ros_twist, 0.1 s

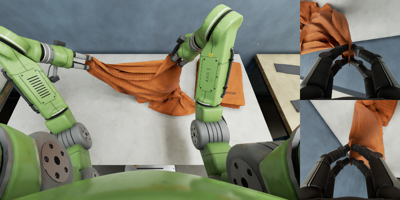R 524 -114 337, 46 24 -86, -84 42 -33, 0, tips 18 -5 148, 18 10 148, -18 7 148, -18 -8 148. L 496 265 337, 51 -37 -78, 44 89 -13, 0, tips 19 8 148, 18 -8 149, -18 -10 148, -18 6 148. Base. Head 0 63. Camera 96 0 777, 45 0 -89, 0 -100 0

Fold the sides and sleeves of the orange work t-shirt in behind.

right_twist: {linear: {x: -0.016, y: -0.054, z: 0.073}, angular: {x: 0.40, y: -0.04, z: -0.41}}
right_gripper: {position: 0.000}
right_thumb: {thumb_x: 0.000, thumb_y: 0.000, thumb_z: 0.000}
right_index: {index_x: 0.000, index_y: 0.000, index_z: 0.000}
right_middle: {middle_x: 0.000, middle_y: 0.000, middle_z: 0.000}
right_ring: {ring_x: 0.000, ring_y: 0.000, ring_z: 0.000}
left_twist: {linear: {x: 0.011, y: -0.016, z: 0.072}, angular: {x: 0.02, y: -0.17, z: 0.01}}
left_gripper: {position: 0.000}
left_thumb: {thumb_x: 0.000, thumb_y: 0.000, thumb_z: 0.000}
left_index: {index_x: 0.000, index_y: 0.000, index_z: 0.000}
left_middle: {middle_x: 0.000, middle_y: 0.000, middle_z: 0.000}
left_ring: {ring_x: 0.000, ring_y: 0.000, ring_z: 0.000}
cmd_vel: {linear: {x: 0.000, y: 0.000}, angular: {z: 0.00}}
head: {pan: 0.00, tilt: 0.00}
